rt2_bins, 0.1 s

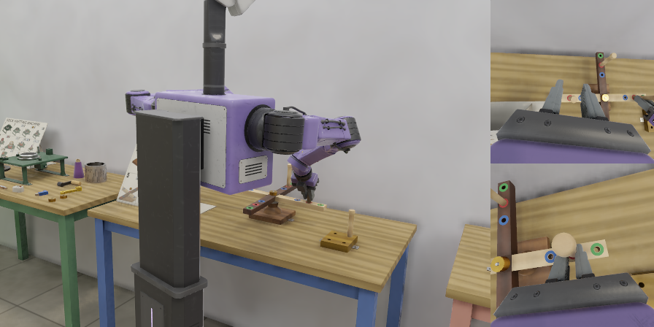R 620 69 123, 57 18 -80, 26 -96 -3, 16. L 557 400 327, 57 6 -82, 11 -99 0, 36. Base. Camera -805 -974 636, 69 69 -22, 71 -71 3

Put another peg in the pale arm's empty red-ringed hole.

0 128 128 128 128 128 128 255 128 128 128 128 128 128 159 128 128 128
